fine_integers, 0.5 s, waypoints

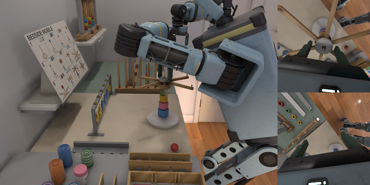R 404 -297 322, 0 0 -100, -100 3 0, 110. L 349 42 248, -1 1 -100, -81 59 1, 74. Base. Camera 6 1000 653, 41 -80 -43, -89 -45 -1
40414,-29750,32240,-21850,22531,-45,11000,34946,4174,24789,14278,-27930,-134,7397,0,0,0

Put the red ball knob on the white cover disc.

40412,-29750,32239,-21849,22532,-44,11000,34929,4188,31485,14276,-27924,-145,5497,-29,4,0
